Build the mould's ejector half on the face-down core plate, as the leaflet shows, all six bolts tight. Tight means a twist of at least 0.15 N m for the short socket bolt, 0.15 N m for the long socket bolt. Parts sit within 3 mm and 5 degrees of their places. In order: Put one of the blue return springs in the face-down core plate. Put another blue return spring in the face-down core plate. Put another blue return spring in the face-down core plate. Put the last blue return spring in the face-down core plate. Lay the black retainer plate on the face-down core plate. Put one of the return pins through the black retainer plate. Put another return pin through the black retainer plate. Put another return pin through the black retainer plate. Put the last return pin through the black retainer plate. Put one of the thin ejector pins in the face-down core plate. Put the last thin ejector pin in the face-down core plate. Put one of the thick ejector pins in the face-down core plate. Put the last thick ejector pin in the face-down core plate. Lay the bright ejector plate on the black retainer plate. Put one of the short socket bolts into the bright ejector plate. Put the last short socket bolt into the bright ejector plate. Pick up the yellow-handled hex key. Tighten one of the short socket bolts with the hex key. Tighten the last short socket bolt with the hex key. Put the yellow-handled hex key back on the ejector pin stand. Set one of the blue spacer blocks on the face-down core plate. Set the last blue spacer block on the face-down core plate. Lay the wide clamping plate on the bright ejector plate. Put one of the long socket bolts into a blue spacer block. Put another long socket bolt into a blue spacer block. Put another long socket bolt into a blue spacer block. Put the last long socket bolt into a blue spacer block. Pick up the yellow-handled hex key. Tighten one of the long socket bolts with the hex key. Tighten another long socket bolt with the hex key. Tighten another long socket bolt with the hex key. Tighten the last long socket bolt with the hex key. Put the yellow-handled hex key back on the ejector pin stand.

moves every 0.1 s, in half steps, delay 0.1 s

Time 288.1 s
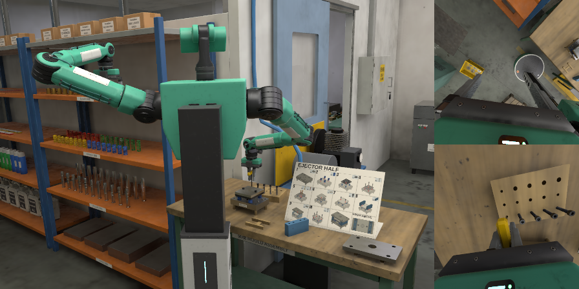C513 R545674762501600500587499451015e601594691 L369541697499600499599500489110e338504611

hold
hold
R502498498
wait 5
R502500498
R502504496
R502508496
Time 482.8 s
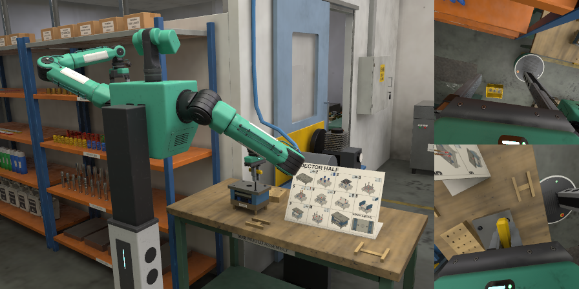C513 R544653695504600495427499432015e568604608 L367541765499600500581500442110e297504706

R502490500502478498500
R502490498502478498500
R502492498500446498500
R502494502500408500500
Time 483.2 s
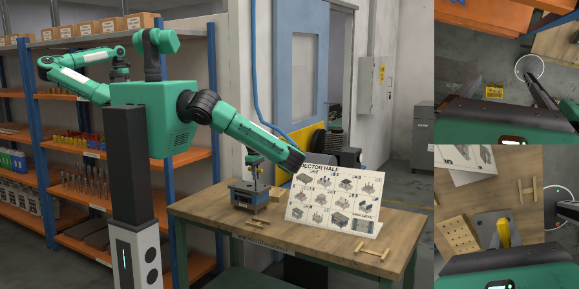C513 R545651695507600496443501418015e569602609 L367541765499600499581500442110e297504706

R500496504500390500500
R500498504500386500500
R498498502500384500500
R498498502500386500500
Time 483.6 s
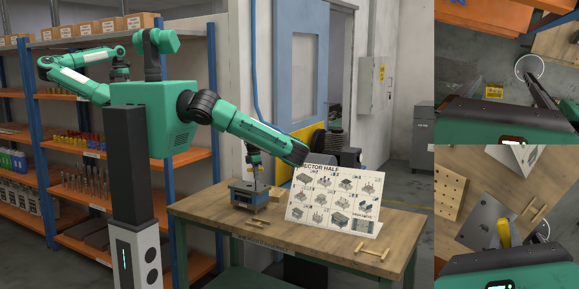C513 R545651696507600501521500402015e573596609 L367541765499600499581500442110e297504706

R496498502500384498500
R496498502500384500500e516468500
R496498500500386500500
R496498498500388500500
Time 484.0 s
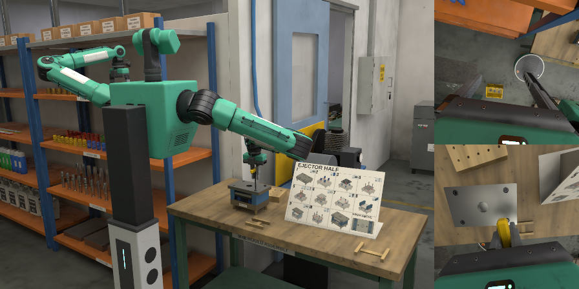C513 R544651697504600506589499454015e577589608 L367541765499600500581500442110e297504706

R494498497500386500500
R494498497500386500500
R494498497500384500500
R495498494500386500500e509474511
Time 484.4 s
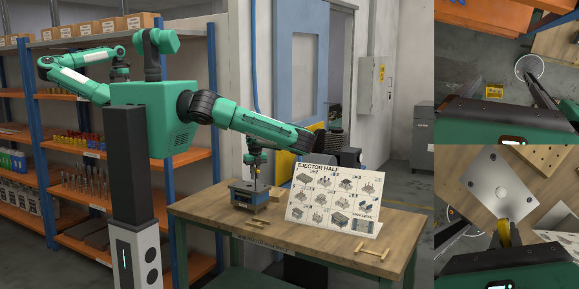C513 R543651697498600506593499537015e579584608 L367541765499600499581500442110e297504706

R495498494500386500500
R497498492500386500500
R497500492500384500500
R499498492500386498500
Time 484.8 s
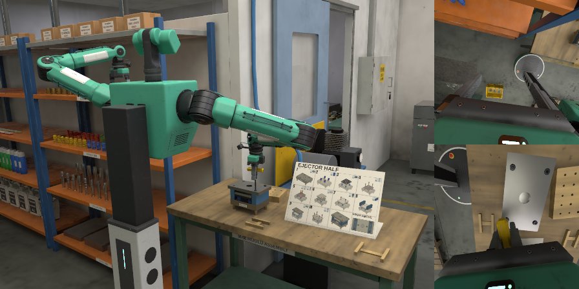C513 R542651696494600502531500595015e581580610 L367541765499600499581500442110e297504706

R499498492500386498500
R501498492500386500500
R503498492500384500500
R503498494500386498500e506478517
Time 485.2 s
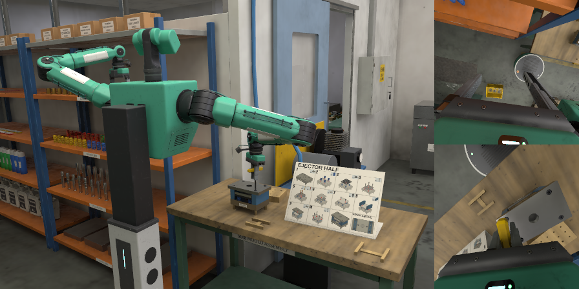C513 R542651695494600497449500586015e582576613 L367541765499600499581500442110e297504706

R504498496500386498500
R504498496498394500500
R504498496498432500500
hold
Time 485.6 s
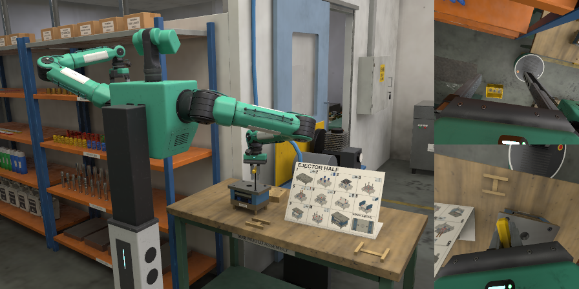C513 R543651695499600493403500523015e582572617 L367541765499600499581500442110e297504705

hold
R500500496502500500500
hold
R500498498
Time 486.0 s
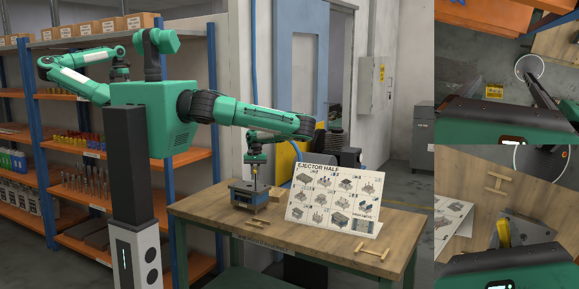C513 R544651694499600494402500519015e583572617 L367541765499600499581500442110e297504705

hold
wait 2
R500498500
hold
hold
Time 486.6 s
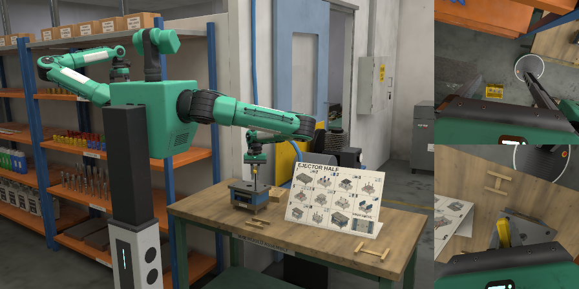C513 R544651695499600494402500519015e583572617 L367541765499600499581500442110e297504705

hold
R499500494
hold
R497502494
R498504496
R500506498
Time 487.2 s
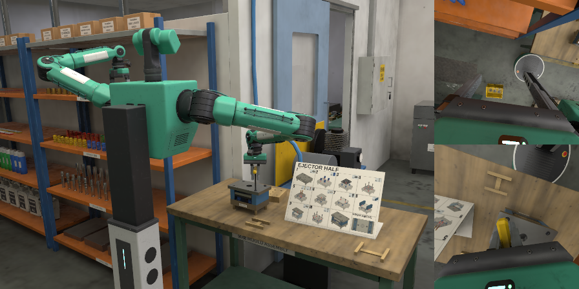C513 R543651694499600494402500519015e582572617 L367541765499600499581500442110e297504705

R500506498500502500500
R500504498500514500500
R498502498500534500500
R496498500500568500500
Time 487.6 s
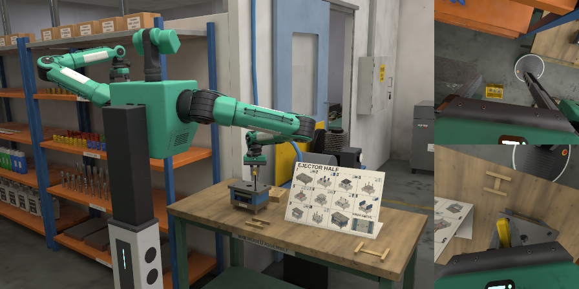C513 R543653694499600494403501523015e582573617 L367541765499600499581500442110e297504705

R496498500500598500500
R496498500502612502500
R496498502502614502500
R496498502500616500500e497512490
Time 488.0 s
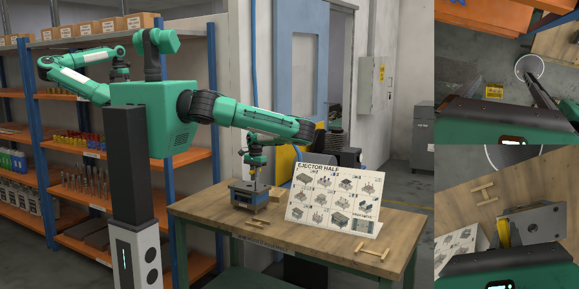C513 R542653695495600496437501578015e582576614 L367541765499600499581500442110e297504705

R498498504500616500500
R500498504500616500500
R500498504502616500500
R502498502502612500500
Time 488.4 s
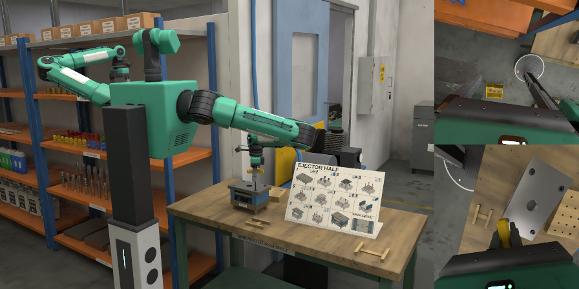C513 R542653696494600501520501598015e581580612 L367541765499600499581500442110e297504705

R504498502502612500500
R504498502500616500500
R504498500500616500500
R504498500500616500500e492520497
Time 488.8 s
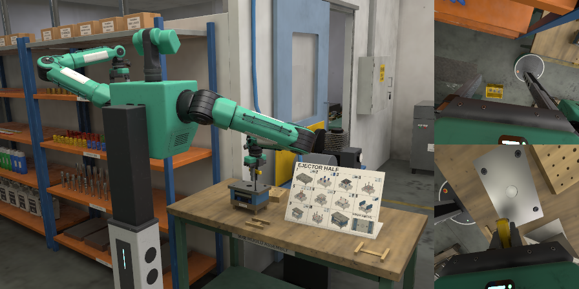C513 R543653697498600506592499540015e578586608 L367541765499600499581500442110e297504705

R506500497500616500500
R506500495500614500500
R504500496502616500500
R503500494502616500500
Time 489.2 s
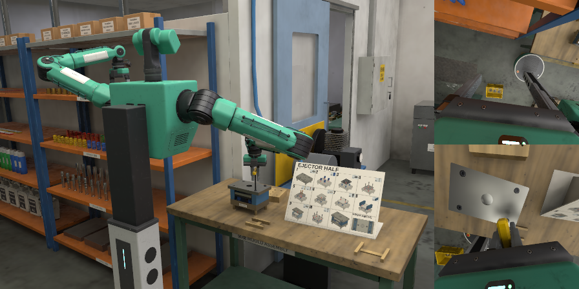C513 R544653697503600506594499465015e577589608 L367541765499600499581500442110e297504705

R503500494500616502500e488524503
R503500494500616502500
R501500492500616500500
R499500492502614500500
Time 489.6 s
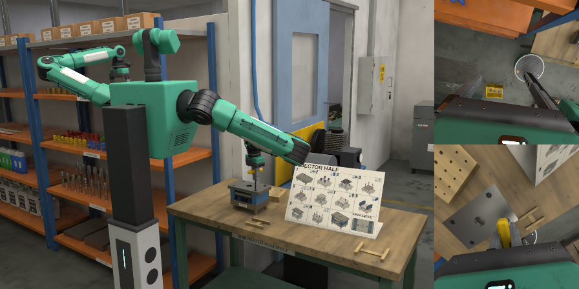C513 R545653696506600502533499406015e574595608 L367541765499600499581500442110e297504706

R499500492502614500500
R497500492500614502500
R497500494500608502500
R498500496500568500500
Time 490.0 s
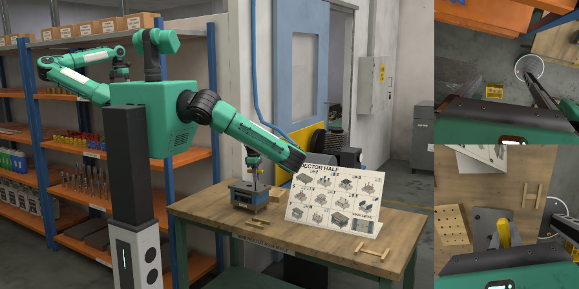C513 R545653695506600496450500414015e569603608 L367541765499600499581500442110e297504706

hold
hold
hold
R502496498500486500500
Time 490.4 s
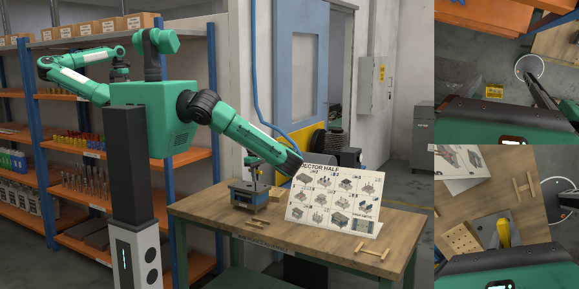C513 R544653695505600494426500432015e567605609 L367541765499600499581500442110e297504706

R502494498500476500500
R500490498500478500500
R500490498500478500500
R502492500500446500500
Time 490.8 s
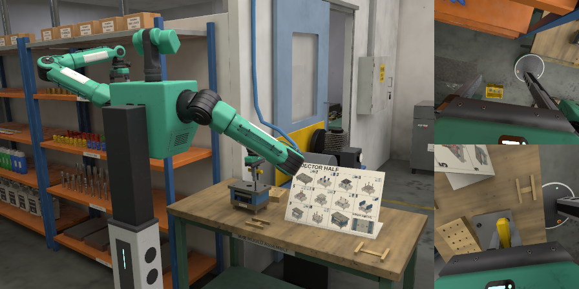C513 R544652695506600495436500424015e568604609 L367541765499600499581500442110e297504706

R502494502500408500500
R502496502500392500500e524462499
R500498504500386500500
R498498504500386500500
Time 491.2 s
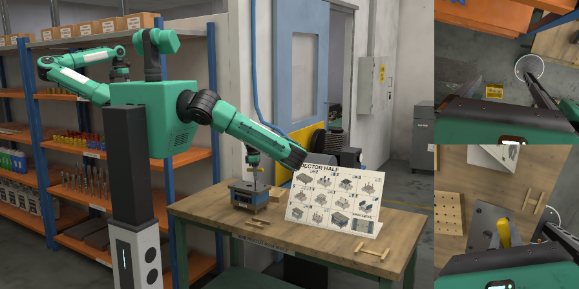C513 R545651696507600498490499401015e572598609 L367541765499600499581500442110e297504706

R496498502500386502500
R496498500500386502500
R496498500500386500500
R496498500502386500500
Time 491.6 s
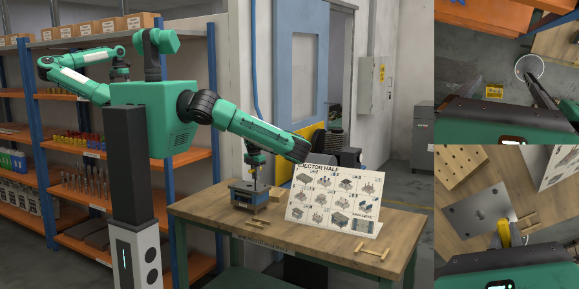C513 R544651697505600504569499428015e576592608 L367541765499600499581500442110e297504706

R496498500500384500500
R494498499500384500500e513470505
R494498497500384500500
R496498496500386500500
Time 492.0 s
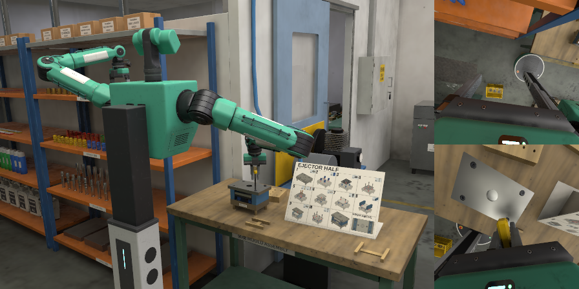C513 R543651697501600506600499506015e578586608 L367541765499600499581500442110e297504706

R495498494500388500500
R495498494500386500500
R495498493500386500500
R497498492500386500500
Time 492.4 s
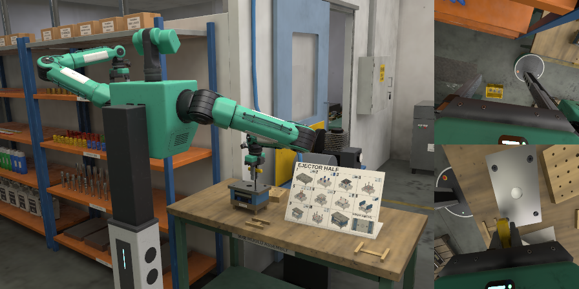C513 R542651697496600504560499580015e580581610 L367541765499600499581500442110e297504706

R499500492498386500500
R501498494498386500500e508478517
R501498492500386500500
R501498492500384500500
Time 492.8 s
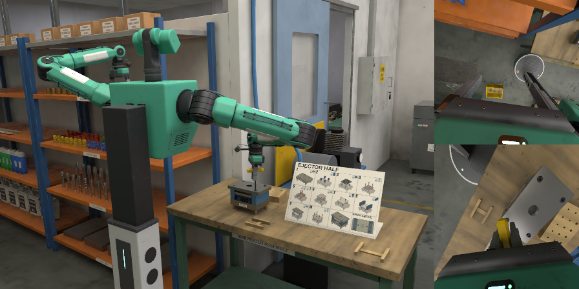C513 R542651696494600498479500598015e581578613 L367541765499600500581500442110e297504706

R503498492500386500500
R505498493500388500500
R504498496500394500500
R502498498500432498500
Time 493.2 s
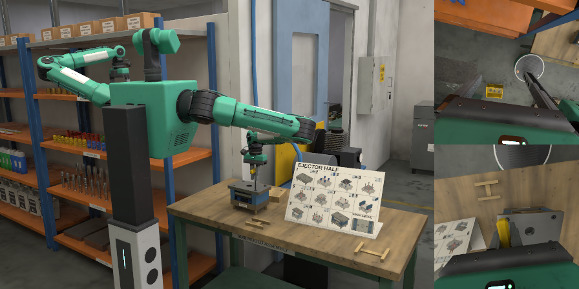C513 R543651694497600494412500547015e582574615 L367541765499600499581500442110e297504705

hold
R500498498500496500500
hold
hold
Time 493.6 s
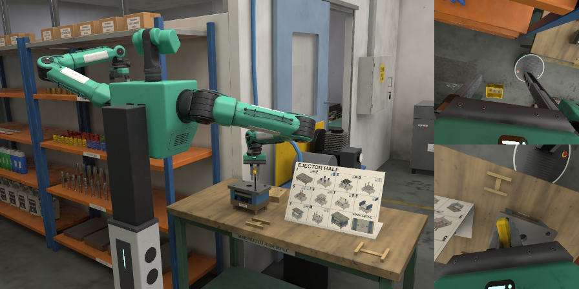C513 R543651694499600493402501519015e582573617 L367541765499600499581500442110e297504705

R502500498
hold
R502502498
R500504498
R500506498
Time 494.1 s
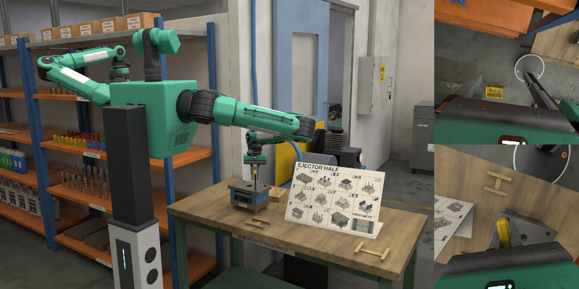C513 R543652695499600493402500519015e582573617 L367541765499600499581500442110e297504705

R500506496500502500500
R500504498502514500500
R498502498502534500500
R498500498500568500500e499506494
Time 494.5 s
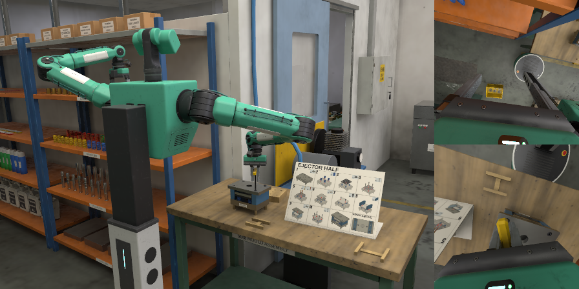C513 R543653694499600493403500523015e582574617 L367541765499600499581500442110e297504705

R496500500500600500500
R496500502500612500500
R496500502502614500500
R498500502502616500500
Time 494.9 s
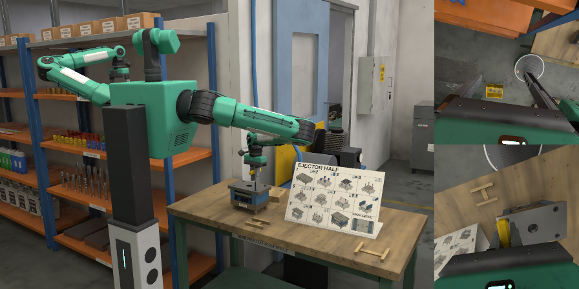C513 R542653695495600495437501578015e581577615 L367541765499600499581500442110e297504706

R500498504502614500500
R500498504500614500500
R502500504500614500500e497512488
R502500502502616500500
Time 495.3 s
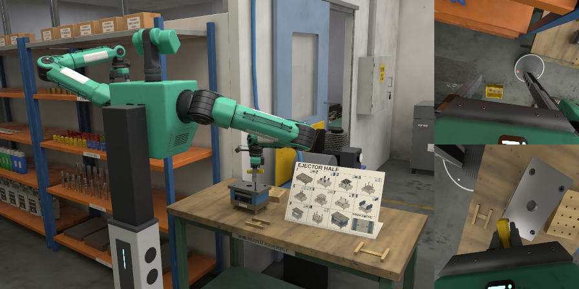C513 R542653696494600501519500598015e580581611 L367541765499600499581500442110e297504706

R504500502502616500500
R504500502500616500500
R506500499500616500500
R506500499500616500500
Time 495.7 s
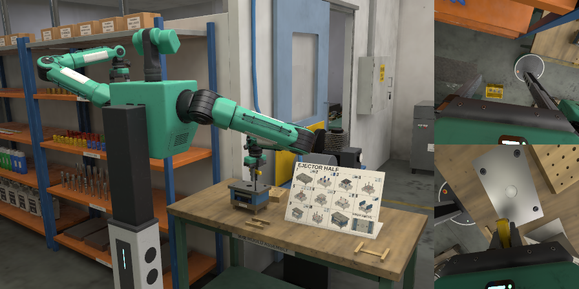C513 R543653697498600506587499548015e579584609 L367541765499600499581500442110e297504706

R506500497500614500500
R506500495502614500500
R506500495502614500500e490522501
R504500496500614500500
